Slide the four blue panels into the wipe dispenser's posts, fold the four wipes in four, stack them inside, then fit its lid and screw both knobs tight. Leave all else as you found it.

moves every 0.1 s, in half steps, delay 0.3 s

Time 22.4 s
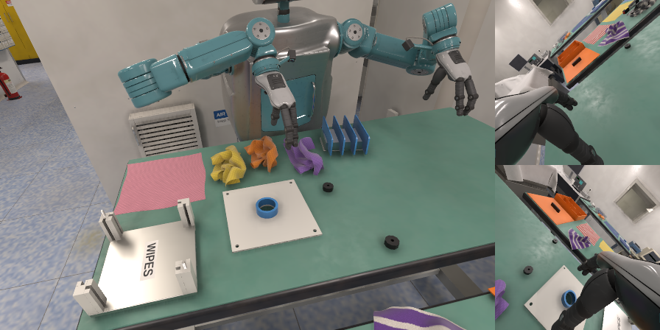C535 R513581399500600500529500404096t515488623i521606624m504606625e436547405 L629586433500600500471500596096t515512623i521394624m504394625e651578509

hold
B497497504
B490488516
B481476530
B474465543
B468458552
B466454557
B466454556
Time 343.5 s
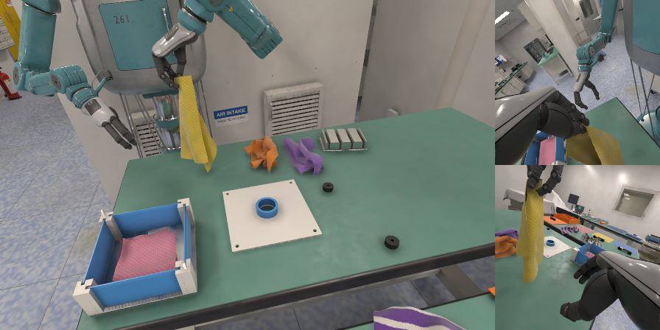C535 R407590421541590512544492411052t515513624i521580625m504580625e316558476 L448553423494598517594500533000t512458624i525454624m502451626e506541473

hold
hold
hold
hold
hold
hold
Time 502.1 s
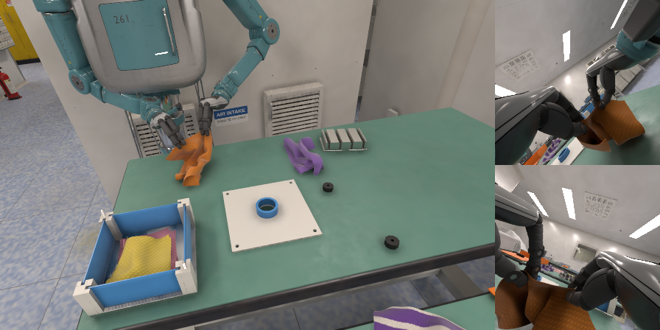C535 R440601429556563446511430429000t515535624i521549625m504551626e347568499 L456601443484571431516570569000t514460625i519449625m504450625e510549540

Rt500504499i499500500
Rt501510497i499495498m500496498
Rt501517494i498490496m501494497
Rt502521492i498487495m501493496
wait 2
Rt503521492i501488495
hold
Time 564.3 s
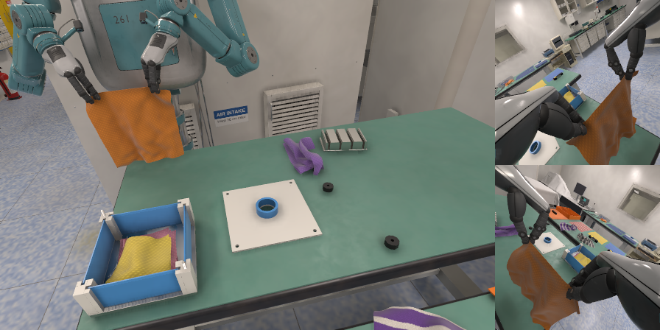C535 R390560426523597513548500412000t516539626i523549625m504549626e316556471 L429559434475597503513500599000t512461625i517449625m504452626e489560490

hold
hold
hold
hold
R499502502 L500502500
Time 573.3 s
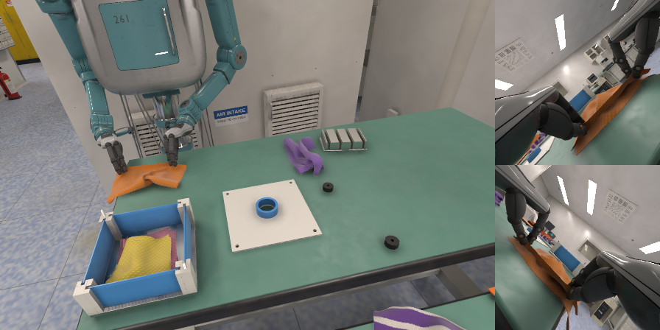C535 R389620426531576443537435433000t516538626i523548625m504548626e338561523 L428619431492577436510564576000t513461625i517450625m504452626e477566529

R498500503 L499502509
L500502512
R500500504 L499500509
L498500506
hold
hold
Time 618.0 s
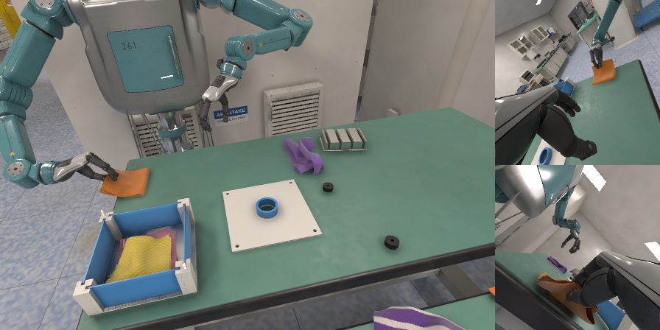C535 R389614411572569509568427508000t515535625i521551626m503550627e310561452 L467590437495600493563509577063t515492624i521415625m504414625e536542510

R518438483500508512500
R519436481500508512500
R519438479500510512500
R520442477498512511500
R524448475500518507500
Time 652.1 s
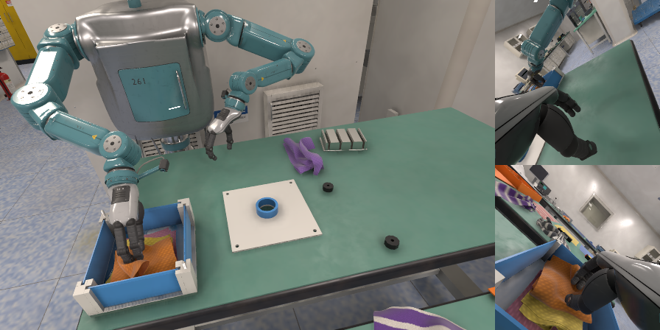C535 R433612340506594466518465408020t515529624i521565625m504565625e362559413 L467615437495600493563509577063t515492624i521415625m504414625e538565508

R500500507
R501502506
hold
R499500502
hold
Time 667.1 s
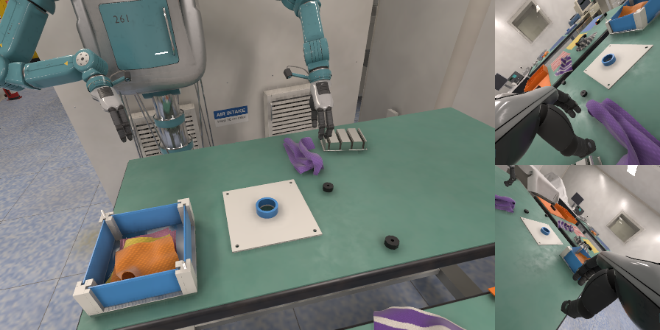C535 R404588423511598482550479416043t515517625i521576626m504576626e313547457 L544601434500600500487500599057t515489624i521417625m504417625e539517521

L503546499500488500500
L503546499500488500500
L501544498500490500500
L501538498500494500500
L500530500500496500500
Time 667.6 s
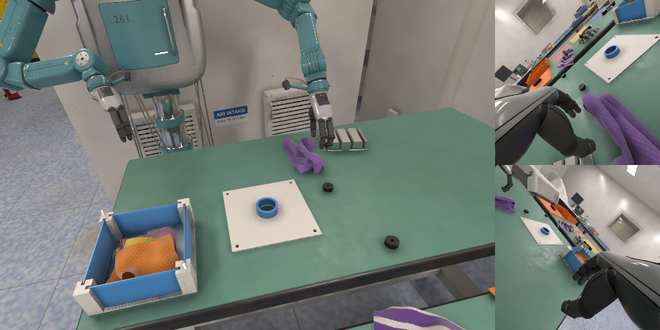C535 R404587423511598482550479416043t515517625i521576626m504576626e313547457 L544610434500600500478500598057t515489624i521417625m504417625e535525520

L498524499
L498522499
L494516498
L489512498
L485508497
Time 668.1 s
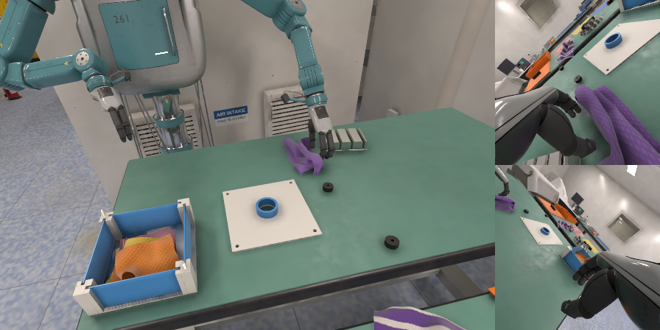C535 R404587423511598482550479416043t515517625i521576626m504576626e313547457 L544619433499600500472500596057t515489624i521417625m504417625e531533518

L479504496
L473500494
L468500494
L466500494
L461500494
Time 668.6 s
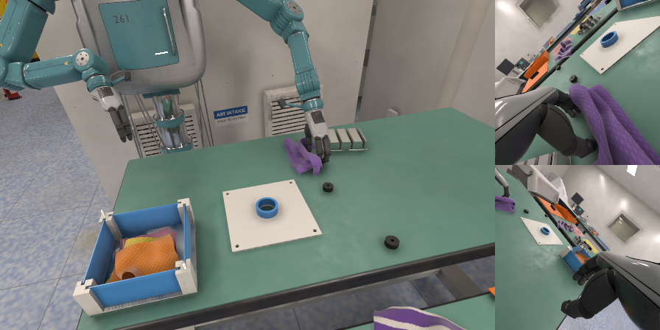C535 R404587423511598482550479416043t515517625i521576626m504576626e313547457 L541622433499600500472500596057t515489624i521417625m504417625e529536517

L459498493
L456502495
L452502493500498500500
L449500491500496500500
L446500491500496500500
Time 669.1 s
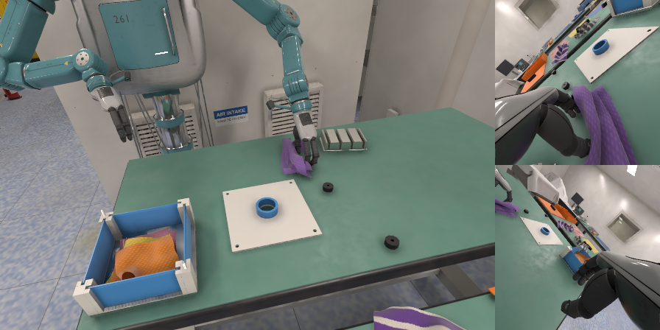C535 R404587423511598482550479416043t515517625i521576626m504576626e313547457 L531622431500600500472500596057t515489624i521417625m504417625e526540519

L443500492500494500500
L443500492500494500500
L443498492500494500500
L443498489500494500500
L443500489500494500500
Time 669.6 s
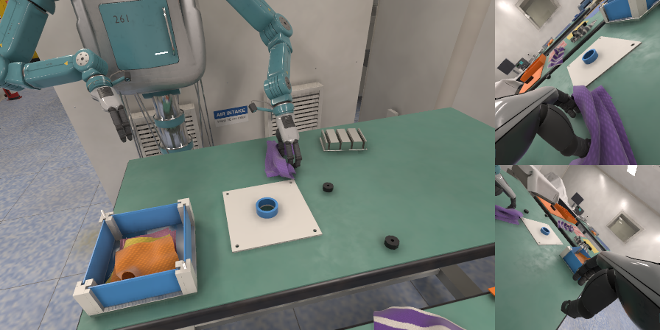C535 R404587423511598482550479416043t515517625i521576626m504576626e313547457 L518622429500600500469500595057t515489624i521417625m504417625e519547520

L442500491500494500500
L442500491500494500500
L442500491500494500500e467522488
L442500491500494500500
L442500491500494500500
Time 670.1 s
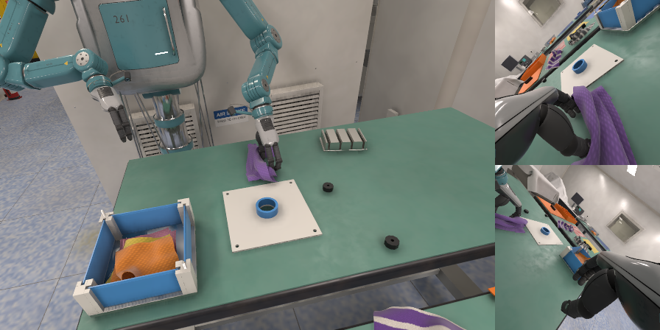C535 R404587423511598482550479416043t515517625i521576626m504576626e313547457 L503622426499600500464500593057t515489624i521417625m504417625e510555519

L442500491500494500500
L443500492500494500500
L444500490500496500500
L442500491500494500500
L442500491501494498500
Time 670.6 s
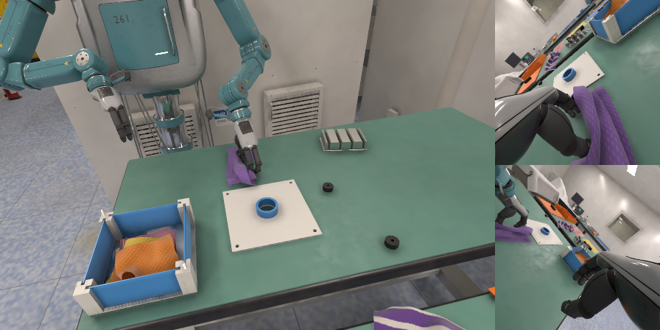C535 R404587423511598482550479416043t515517625i521576626m504576626e313547457 L487622424499600500458500591057t515489624i521417625m504417625e499561516

L444500490501494498500
L446500491500494500500
L448500492500494500500
L454502494500494500500e469506485
L461500494e481502485
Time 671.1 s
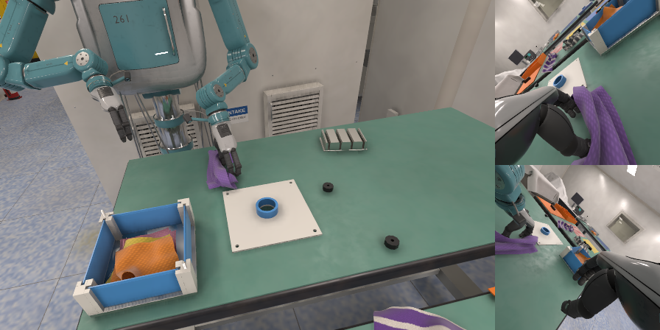C535 R404587423511598482550479416043t515517625i521576626m504576626e313547457 L472622422500600500453500589057t515489624i521417625m504417625e487565512

L470500495500496500500e488500485
L481500497e496500488
L489500498500498500500e504500491
L494500498e504498493
hold
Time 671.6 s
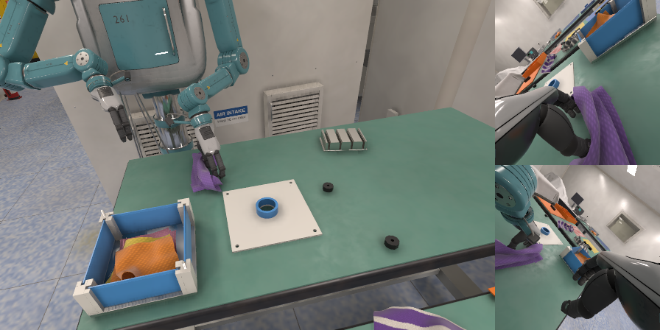C535 R404587423511598482550479416043t515517625i521576626m504576626e313547457 L461622420500600500449500586057t515489624i521417625m504417625e480566508

hold
hold
L502498501t500495500i500505500m500505500
L506496502
L509490504t500495500i500505500m500505500
R500502500 L512486503t500497500m500501500
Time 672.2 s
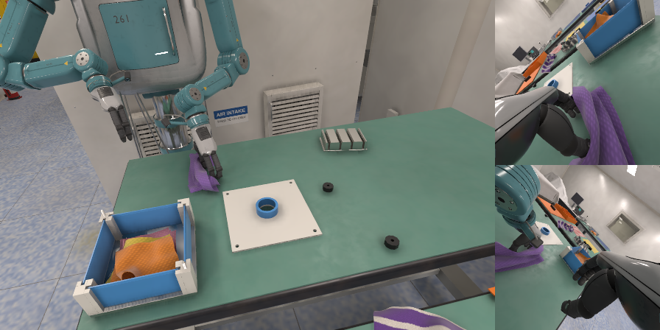C535 R404587423511598482550479416043t515517625i521576626m504576626e313547457 L459622420500600500449500586057t515489624i521417625m504417625e480566506

R502502501500498500500 L514478504498502499500t500490499i500506499m500503499
R501504503 L516472505496506500500t501483498i500511499m500506499
R501504506498498499500 L516464508494508498500t500499500i500501500m500502500
R502504508497498498500 L516456508495512497500t499507501i500496501m500499501
R502504511495498497500 L515454510493514496500
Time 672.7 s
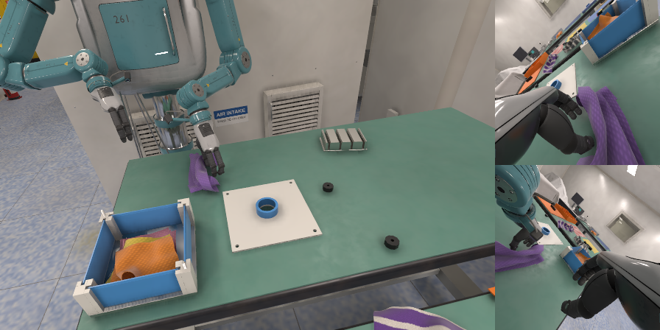C535 R404588423511598482550479416043t515517625i521576626m504576626e313547457 L462618420500600499449501586044t516482624i521424625m504422625e483566508

R503506514493498496500 L514456511491518496500
R505508515493498496500 L514464519486520496500t500502500
R505508515493498496500 L515472524483522496500
R506508513493496496500 L516482530483526496500e563472546
R506510513492496495500 L517488532482528498500
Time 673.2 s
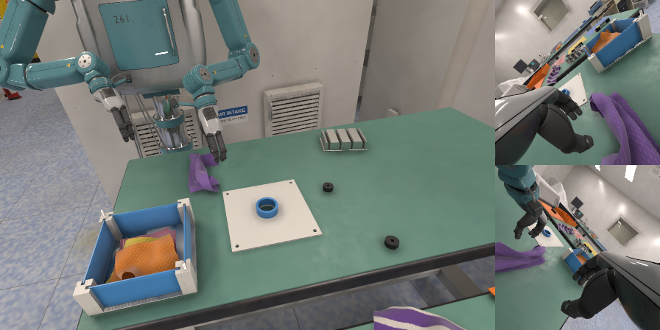C535 R405589425513597479551475418043t515517625i521576626m504576626e312548460 L466607423502600493460508591044t515482625i521424626m504423626e491564513

R506512513492496495500 L516494534481530497500
R506512516492496495500 L518494535481530497500
R506510516492496495500 L518494535479528499500
R506510516492496495500 L516494534479528499500
R506510516493496493500 L514498533479528499500
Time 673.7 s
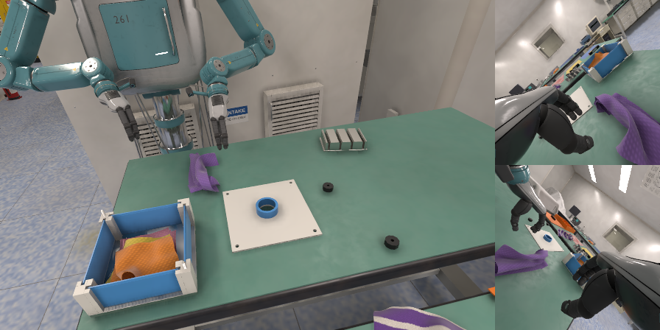C535 R406591428518594473552467421043t515517625i521576626m504576626e311550464 L470602430502597476483524596044t515483624i521424626m504423626e506556526

R508514517493496493500 L511502531479528499500
R510514518490496493500 L504506527479528503500
R512516522488494492500 L499510523478528505500
R513516525489494491500 L495516523477528506500
R513518525489494491500e504510519 L490520522477528506500
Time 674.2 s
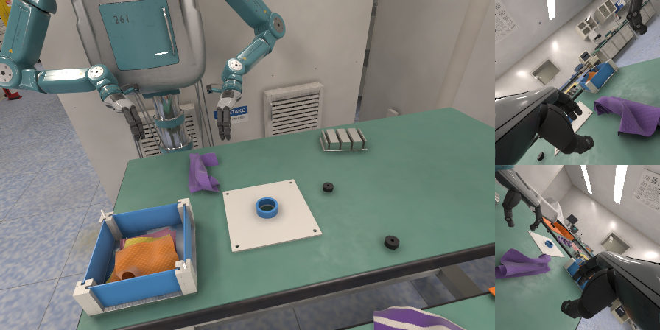C535 R408594432525591467553458426043t515517625i521576626m504576626e310552469 L474601438495591459508542591044t515483624i521424626m504423626e516546539

R513518525489496491500e507510519 L489522521478526508500
R515518524489496491500 L490520520478526508500
R515518524488494490500 L488520518478526508500
R515520524488494490500 L489522514481522507500
R515524524488496490500 L488524507484516506500
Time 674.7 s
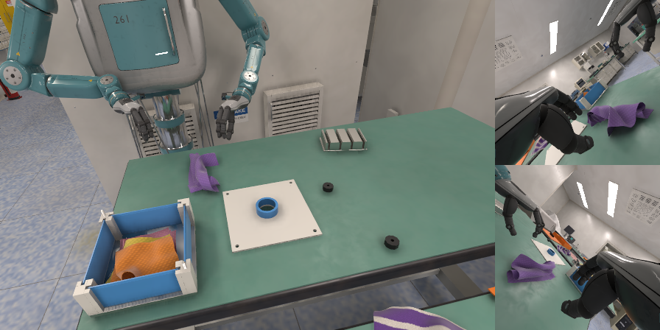C535 R412598438533585459553447434043t515517625i521576626m504576626e311555475 L472605443478580444527560576044t515483624i521424626m504423626e500551551

R516524523488498490500 L488524500487512506500
R516524520489500491500 L489522495492508505500
R515522517491500492500 L490520493496502502500
R511518512493500493500 L492516495
R506512509493500496500 L495510497500500500500
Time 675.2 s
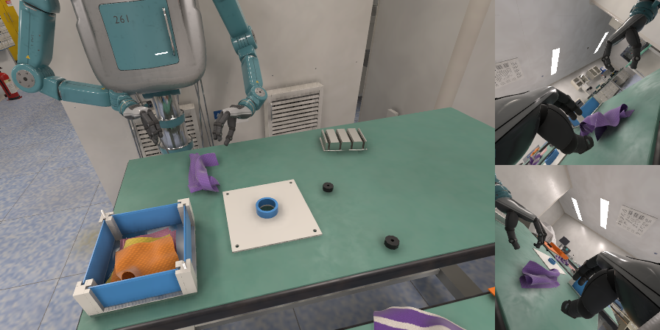C535 R416603444542576451550435442043t515517625i521576626m504576626e315558481 L468610446463569437535573559044t515483624i521424626m504423626e490557548

L497504498
L498502499
hold
hold
L499502497500502500500
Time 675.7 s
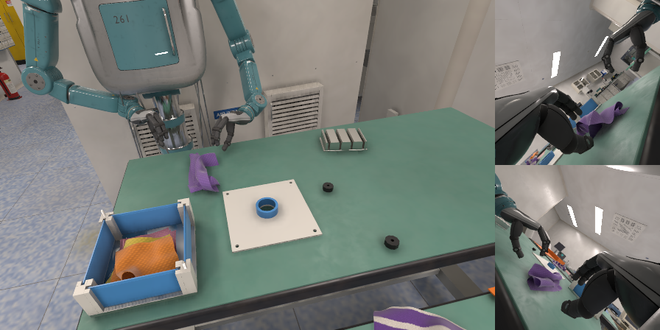C535 R419607447546571446546429447043t515517625i521576626m504576626e319561483 L466614445462567436534574557044t515483624i521424626m504423626e487559544

L495502492500504500500
L492504487500506500500
L489506484500508500500
L487506480500510500500
L487506480500510500500
L489506481500508500500
